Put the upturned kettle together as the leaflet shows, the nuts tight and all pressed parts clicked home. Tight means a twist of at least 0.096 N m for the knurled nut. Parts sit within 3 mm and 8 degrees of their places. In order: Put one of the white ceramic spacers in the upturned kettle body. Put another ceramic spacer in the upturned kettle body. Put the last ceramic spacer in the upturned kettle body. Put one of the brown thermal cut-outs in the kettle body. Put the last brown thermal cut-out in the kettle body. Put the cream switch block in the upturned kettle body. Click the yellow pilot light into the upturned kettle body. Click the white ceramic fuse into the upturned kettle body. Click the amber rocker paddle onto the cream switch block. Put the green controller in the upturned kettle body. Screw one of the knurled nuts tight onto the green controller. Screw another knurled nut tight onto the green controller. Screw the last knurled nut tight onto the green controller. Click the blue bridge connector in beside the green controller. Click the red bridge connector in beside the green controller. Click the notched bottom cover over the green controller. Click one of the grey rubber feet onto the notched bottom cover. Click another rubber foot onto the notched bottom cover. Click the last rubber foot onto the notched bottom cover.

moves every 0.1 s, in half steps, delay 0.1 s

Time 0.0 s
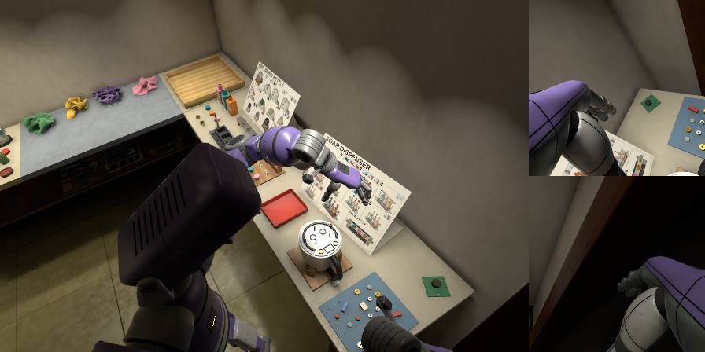C548 R561696284500600500599500484096t515488623i521606624m504606625r487607622e494682236 L539694394500600500401500516096t515512623i521394624m504394625r487393622e464681440

hold
B499501504
B497505513
B495511526
B492516539
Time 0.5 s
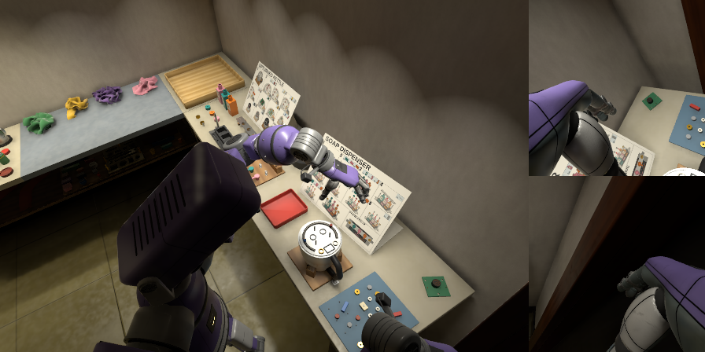C548 R561696288500600500599500487096t515488623i521606624m504606625r487607622e495682237 L536694397500600500401500513096t515512623i521394624m504394625r487393622e462681441

B489521551
B487524561
B485527569
B484529575
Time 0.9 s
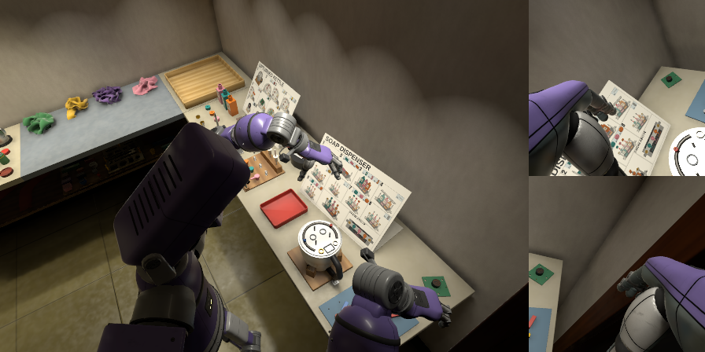C548 R561696318500600500600500502096t515488623i521606624m504606625r487607622e503682255 L520694422500600500400500498096t515512623i521394624m504394625r487393622e442681453

B483530578
B483530579
B483531579
B484529574
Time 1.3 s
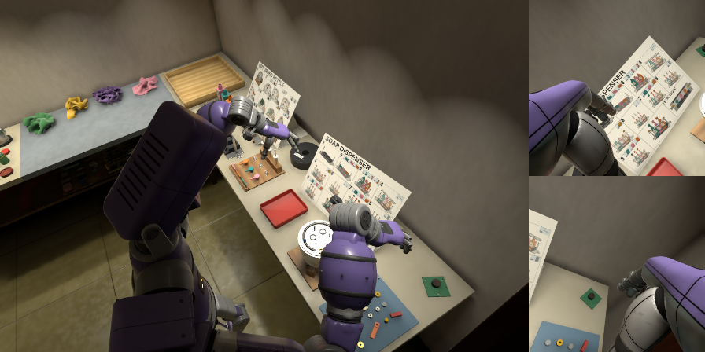C548 R553696360500600500597500525096t515488623i521606624m504606625r487607622e510682285 L489694452500600500403500475096t515512623i521394624m504394625r487393622e406681464

B485526567
B487523559
B490519548
B493514536
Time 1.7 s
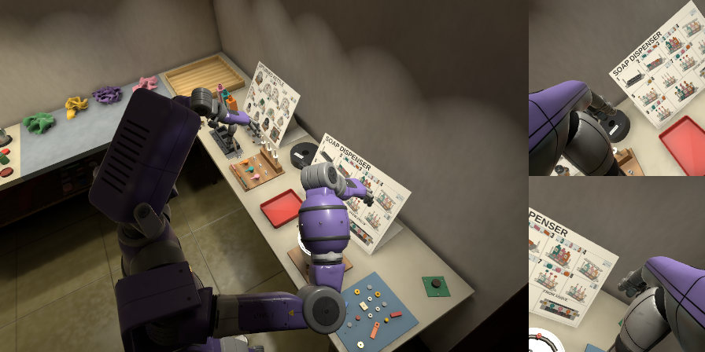C548 R538696393500600500591500542096t515488623i521606624m504606625r487607622e510682313 L458694471500600500409500458096t515512623i521394624m504394625r487393622e373681467

B496509524
B498504511
hold
hold
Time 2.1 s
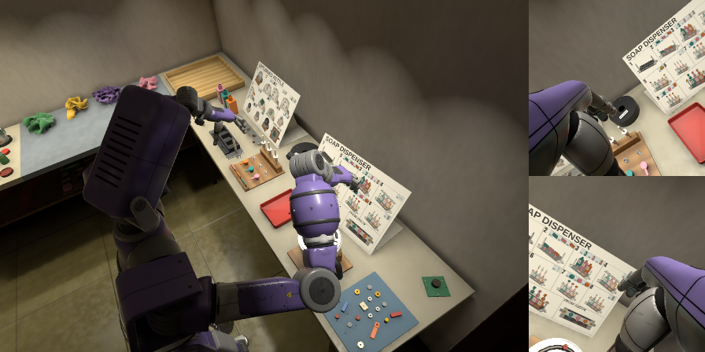C548 R532696403500600500588500548096t515488623i521606624m504606625r487607622e509682323 L448694476500600500412500452096t515512623i521394624m504394625r487393622e360681467

hold
hold
hold
hold
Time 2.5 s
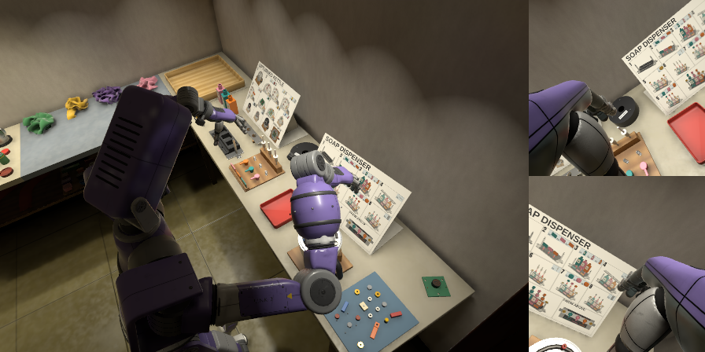C548 R533696402500600500588500548096t515488623i521606624m504606625r487607622e509682323 L448694476500600500412500452096t515512623i521394624m504394625r487393622e361681467

hold
R500502500 L500502500
R501516502498500501500e502522506 L501514502498500501500e506512501
R501536502498500504500e507552514 L503532501498500504500e512534504
R503556501e514580522 L503550501e519560504
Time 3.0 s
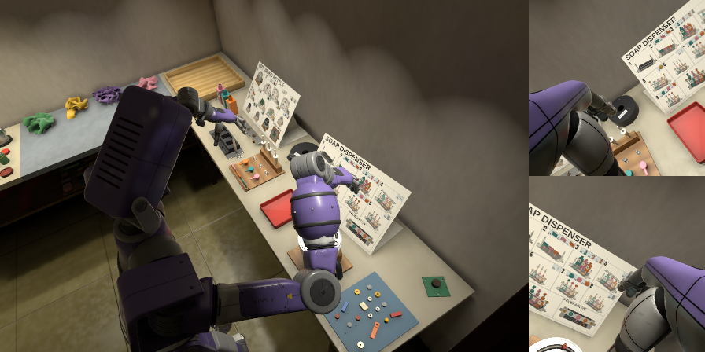C548 R533699403499600500588501548096t515488623i521606624m504606625r487607622e509683323 L448696476499600499412499452096t515512623i521394624m504394625r487393622e361681467

R503558501498500501500e516590521 L503554501e520578501
R500554500e513588523 L500554500500500500500e519582500
R497544499e512576521 L497546499e517572501
R499538498e512568518 L497540499e513562501
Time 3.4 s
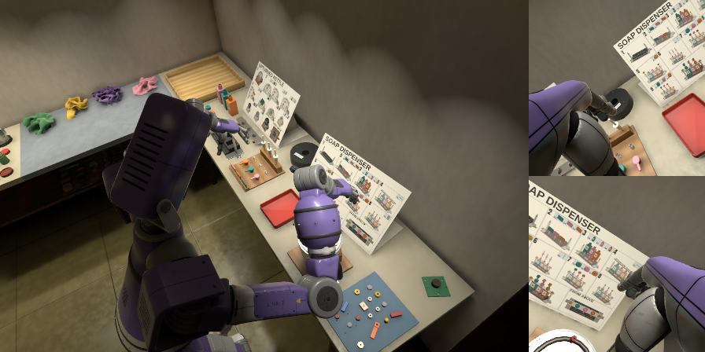C548 R533712403498600499588503548096t515488623i521606624m504606625r487607622e512701328 L449708476498600499412497452096t515512623i521394624m504394625r487393622e364697467

R500534500e510562519 L500536500e512556504
R500534500502500499500e513556516 L500536500e512554504
R498532501e519544507 L500534500502500499500e509554503
R499532498501500497500e523532499 L499534498501500497500e508554502
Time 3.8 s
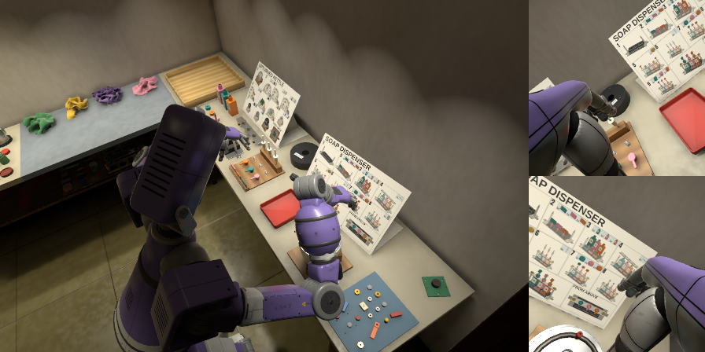C548 R533719403498600500588502548096t515488623i521606624m504606625r487607622e514715331 L448716476498600499412498452096t515512623i521394624m504394625r487393622e367709468

R499524498e525522498 L499528498501500497500e508546504
Re521516503 Le508532509
R500498500502500499500 L500502500502500499500
hold
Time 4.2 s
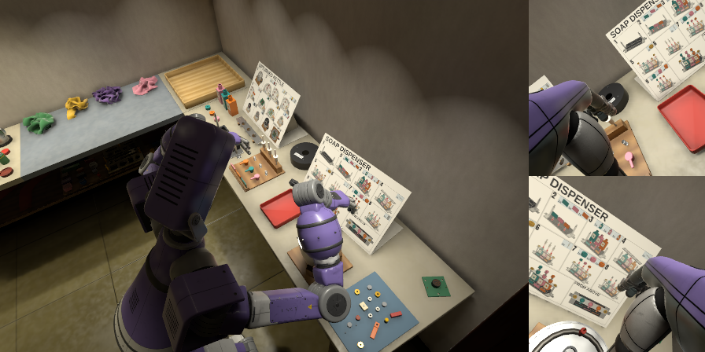C548 R533723402500600500588500548096t515488623i521606624m504606625r487607622e519721331 L448720475500600500412500452096t515512623i521394624m504394625r487393622e369719469

R500500500500500500500 L500500500
R500506500
hold
Rm500499500
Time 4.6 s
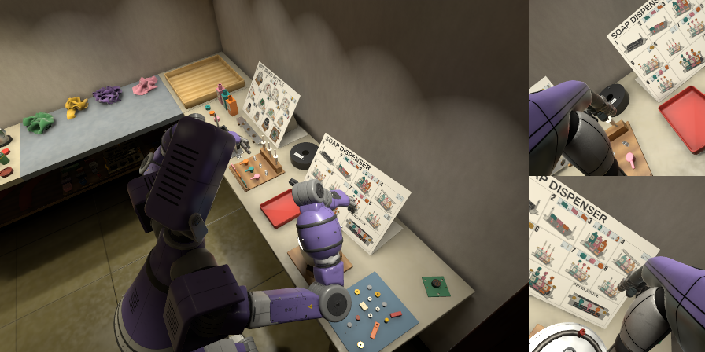C548 R533723402500600500588500548096t515488623i521606624m504606625r487607622e519720332 L448720476500600500412500452096t515512623i521394624m504394625r487393622e369719469

Ri498500500m500488501r500494501
Ri496500500m500457488r500467498
Ri495500500m501442464r502438474
Rm502456455r502445453
Ri498500500m502481466r504471450
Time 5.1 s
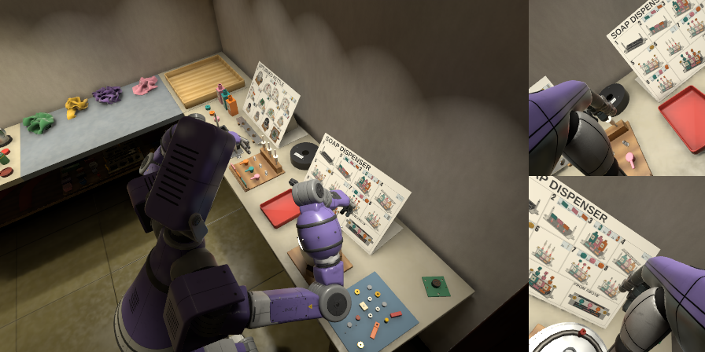C548 R533723402500600500588500548081t515488623i517606624m504563612r486570618e519721332 L448720476500600500412500452096t515512623i521394624m504394625r487393622e369719469

Rr501493473
Rm501498493
Rm500499495r500500495
E494499
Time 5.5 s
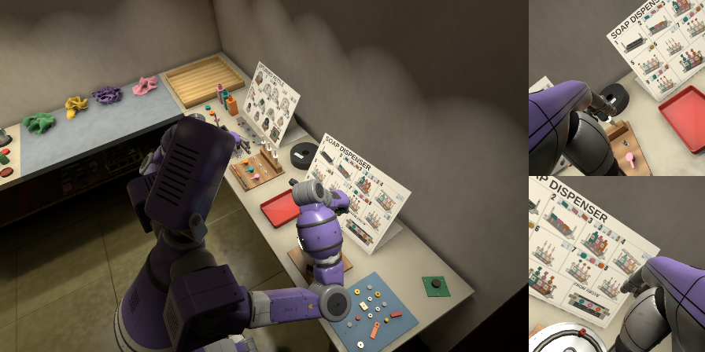C548 R533723402500600500588500548072t515488623i515605624m506544578r490540570e519721332 L448720476500600500412500452096t515512623i521394624m504394625r487393622e369719469

E473496
E441490
E406484
E377479
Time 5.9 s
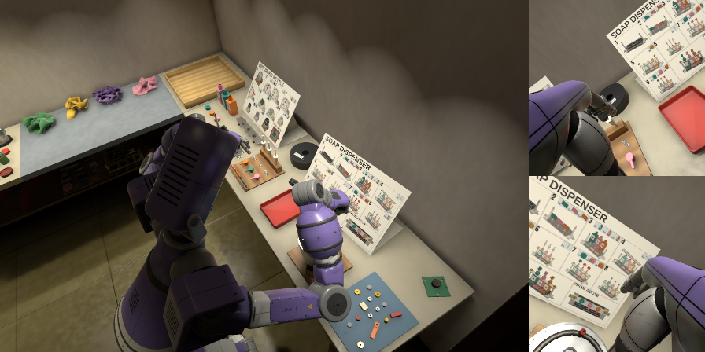C548 R533723402500600500588500548071t515488623i515606624m506543574r490540566e519721332 L448720476500600500412500452096t515512623i521394624m504394625r487393622e369719469

E361477
E360477
E374479
E401483
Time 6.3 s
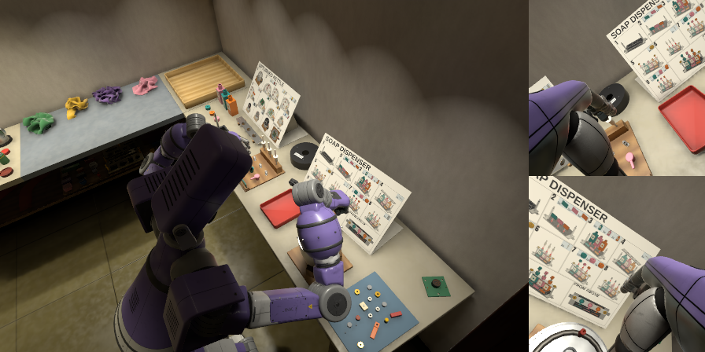C548 R533723402500600500588500548071t515488623i515606624m506543574r490540566e519721332 L448720476500600500412500452096t515512623i521394624m504394625r487393622e369719469

E438490
hold
hold
hold
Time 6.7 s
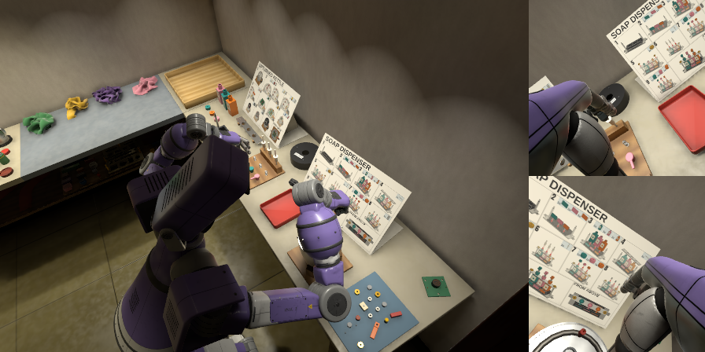C548 R533723402500600500588500548071t515488623i515606624m506543574r490540566e519721332 L448720476500600500412500452096t515512623i521394624m504394625r487393622e369719469

hold
hold
hold
R508510478500492500500t500502501i500498501e508494460 L516498490500518500500
R516524454500486500500t500507501i500493501e515486414 L536498478500536500500
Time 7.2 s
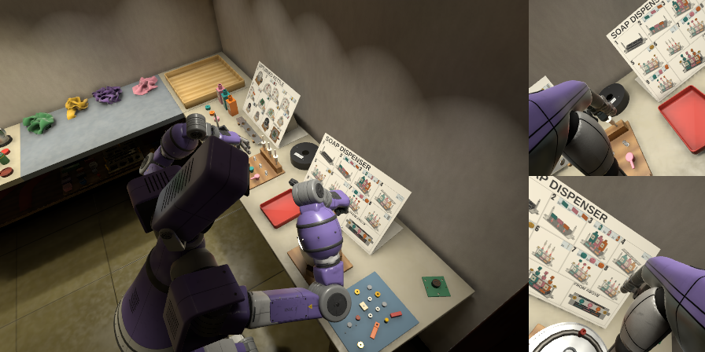C548 R533723402500600500588500548071t515488623i515605624m506543574r490540566e519721332 L448720475500600500412500453096t515512623i521394624m504394625r487393622e369719469

R527540428500482500500t500512501i500488501e507494382 L556500462500550500500
R531550418500482500500t500514501i500488500e491510376 L570502455500554500500
R527556422500484502500 L568504457500550500500
R520554436500486502500i500492500 L558504464500542500500
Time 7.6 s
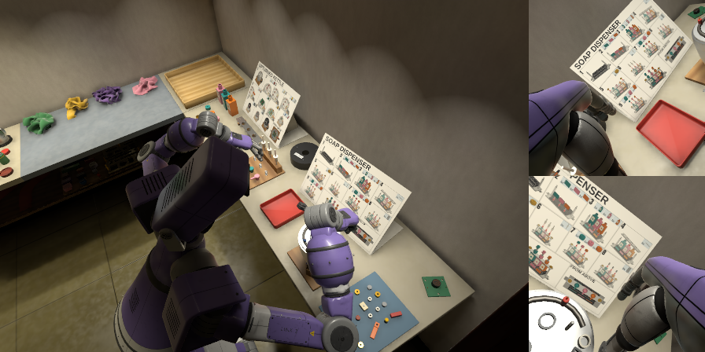C548 R538732387500600500581500559050t515502627i516591626m506543574r490540566e520720310 L461720468499600500401499487096t515512623i521394624m504394625r487393622e371708473

R520554442500488500500t500503498i500488500 L554504466498540498500e508320500
R524562434500486500500t500508499i500487500e461520414 L564504462498546498500e544324492
R529572424500484500500t500511500i500489500 L578506453498552498500
R531580418500482500500t500511500i500488500 L586506449500556498500
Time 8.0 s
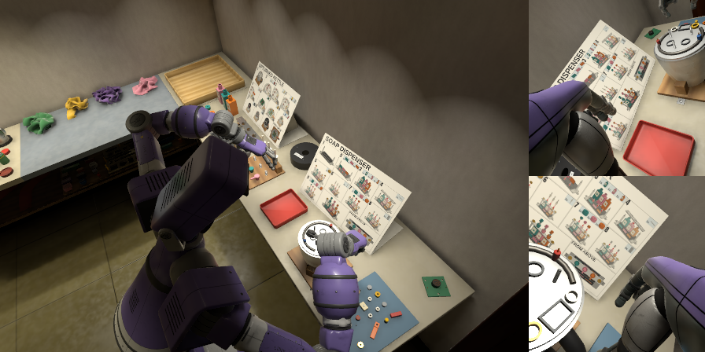C548 R543744374500600500574500567036t515509624i516578625m506543574r490540566e514724292 L473721460498600500402498519096t515512623i521394624m504394625r487393622e374673474

R529578420500482500500t500510500i500489500 L586506449500558498500
R529576422500482500500t500509500i500495500 L582508449498558498500
R529576422500482500500t500510500i500496500 L578508451498556498500
R529576420500482500500t500502500i500495499 L568506456498556498500
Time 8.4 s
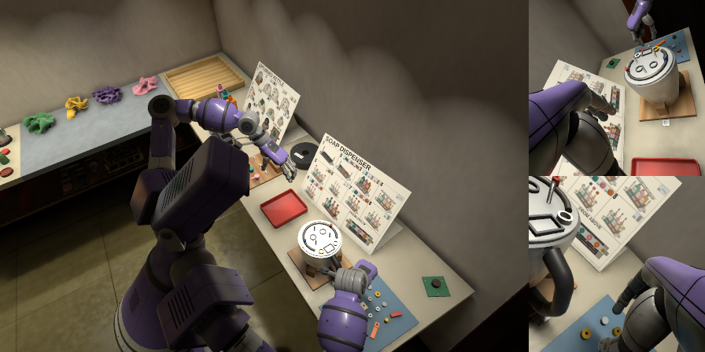C548 R549760358500600499565500576019t515521624i516567626m506543574r490540566e504723273 L490723450498600501417498556096t515512623i521394624m504394625r487393622e398660475

R529576420500482500500t501513497i502482495m500500498r500500498 L554504462498552498500
R527568428500482500500t500503500i499500500m500501500r500500501 L530502478498534498500
R520552444500484500500t500509498i500495498m500500499r500500499
R510530468t501517495i502489495m500500497r500500498 L500500500
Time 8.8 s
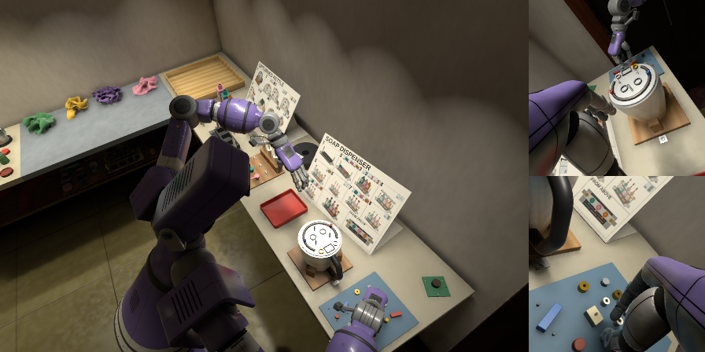C548 R555775342500600499554501584006t516530624i516559624m506544573r490540565e497718264 L500723444499600501438499579096t515512623i521394624m504394625r487393622e415662474

Rt499498501i499506501m500500501r500500501
hold
Rm500500502r500500502
R500502504t500496501m500500501
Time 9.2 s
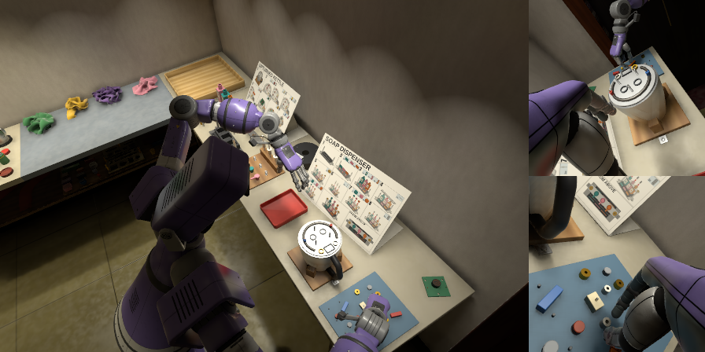C548 R556778340500600499552501585008t515531624i515563625m506544574r490540566e497718263 L500723444500600500438500578096t515512623i521394624m504394625r487393622e416662474

R506514510
R512524514
R512528512
R508524506
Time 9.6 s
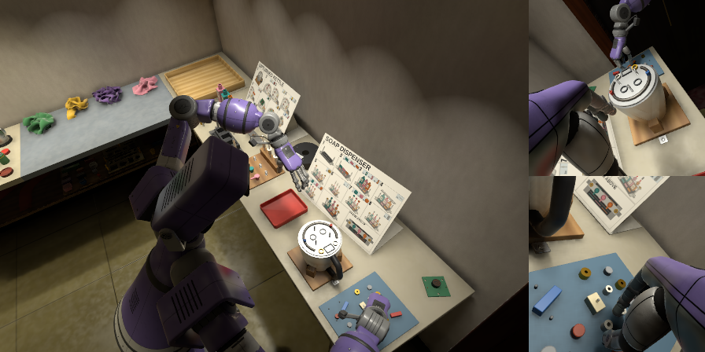C548 R557781342500600499552501585011t515528625i515565625m506544575r490540566e497721265 L500723444500600500438500578096t515512623i521394624m504394625r487393622e416662474

R504522502
R500522500
R500514500
hold
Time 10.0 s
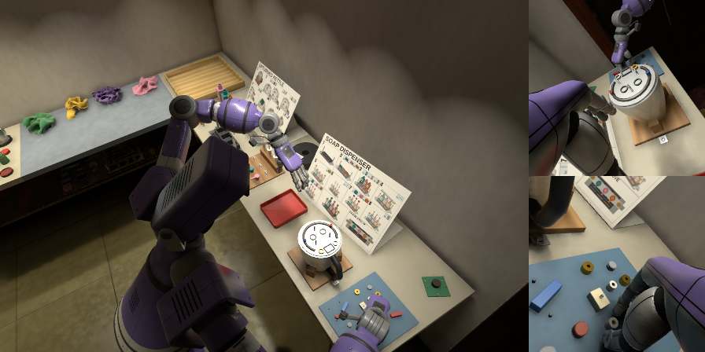C548 R558786342500600499552501585011t515528625i515565625m506544575r490540566e497724267 L500723444500600500438500578096t515512623i521394624m504394625r487393622e416662474

hold
hold
R500502500
R500504500
R500506500
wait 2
Rt500506500i500497501
hold
Ri500496500
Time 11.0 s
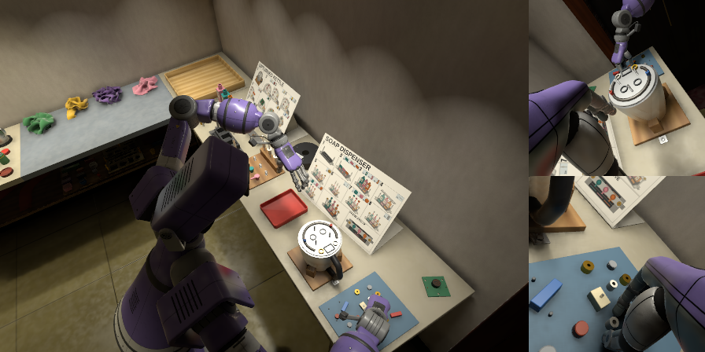C548 R558786342500600499552501585011t515528625i515565625m506544575r490540566e497724268 L499723444500600500438500578096t515512623i521394624m504394625r487393622e416662474

Rt500505500i501493500
R498506498500498502500t500505500
Rt500505500i501493500
Rt500502499i501495498
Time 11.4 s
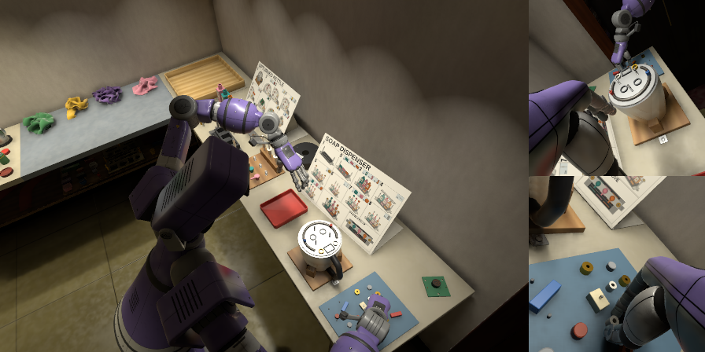C548 R558785343500600500552500585001t515536625i515561627m506544575r490540566e497724268 L500723444500600500438500578096t515512623i521394624m504394625r487393622e416662474

Rt501506498i502491497m500500498r500500498
Rt501509497i502488496m500500497r500500497
Rt501510497i501490497m500500497r500500497
R496496500i501490497m500500497r500500497
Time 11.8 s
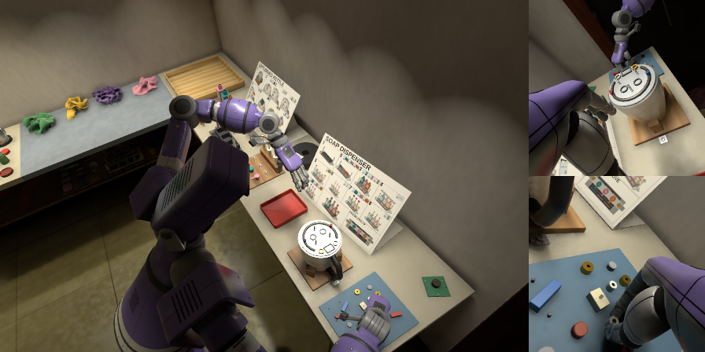C548 R558786342500600500552500586000t515536625i516559626m506544573r490540564e497724268 L500723444500600500438500578096t515512623i521394624m504394625r487393622e416662474

R494480502498502500500m500500497r500500497
R490454516500506500500m500500497r500500497
R480432534500508500500
R472418546500510500500m500500497r500501497
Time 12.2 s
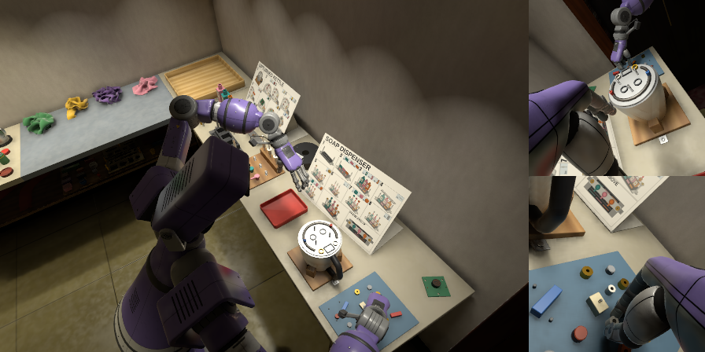C548 R557781343500600500553500585000t515536625i516558626m506544569r490540561e498723267 L500723444500600500438500578096t515512623i521394624m504394625r487393622e416662474

R468414550500510500500
R468412552500510500500
R468410554500510502500m500500497r500501498
R466408556500510502500
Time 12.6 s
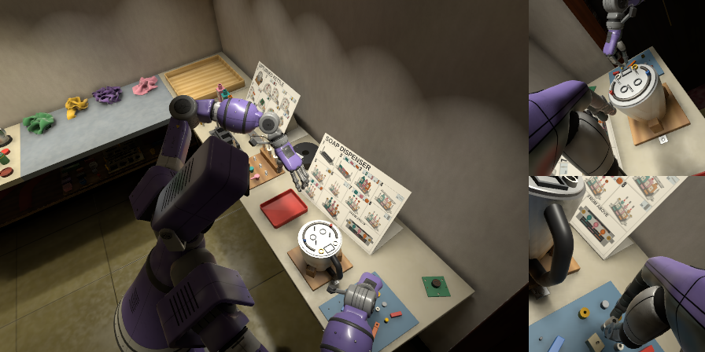C548 R550764353500600500559500581000t515536625i516558626m507544567r490541558e501721269 L500723444500600500438500578096t515512623i521394624m504394625r487393622e416662474

R466408556500510500500
R466412554500510500500m500501498r500501499
R466412556500510500500
R462424564500510500500
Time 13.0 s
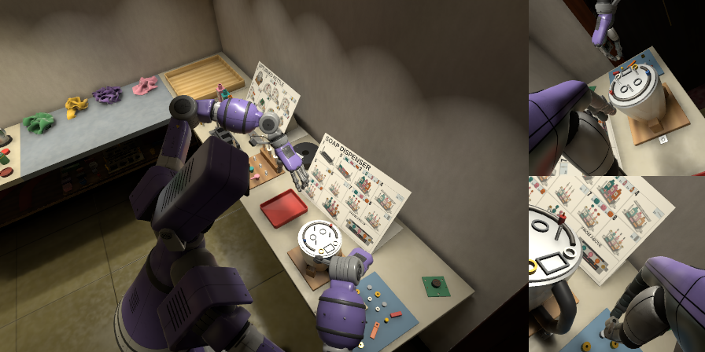C548 R543745365500600500565500576000t515536625i516558626m507544564r490542556e508721278 L500723444500600500438500578096t515512623i521394624m504394625r487393622e416662474

R453446574500510500500e545496590
R445472586500510502500e539502600
R443498590500510502500
R443512590500510500500 L500500500
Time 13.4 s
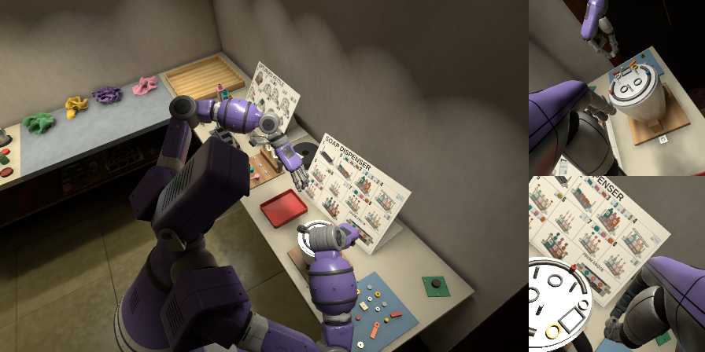C548 R534733380500600500571500571001t515536625i516558626m507545563r490543556e517721297 L500723444500600500438499578096t515512623i521394624m504394625r487393622e416662474

R441518592500510500500
R445516584500510500500e505504594
R456514568500510500500e505486570
R472510544e504486546
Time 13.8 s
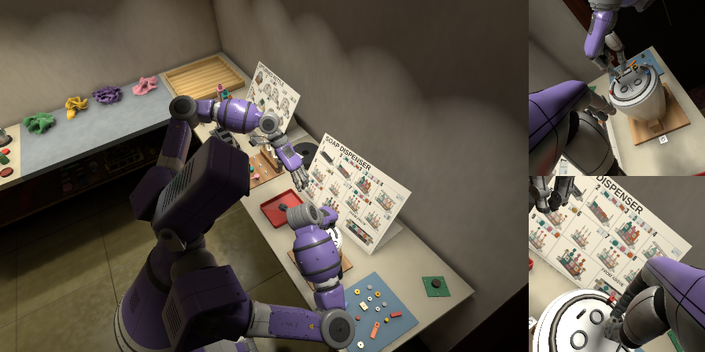C548 R522736398499600500576501565001t515536625i516558626m507545563r490543556e519724318 L500723444500600500438500578096t515512623i521394624m504394625r487393622e416662474

R488504520500502500500
hold
hold
hold
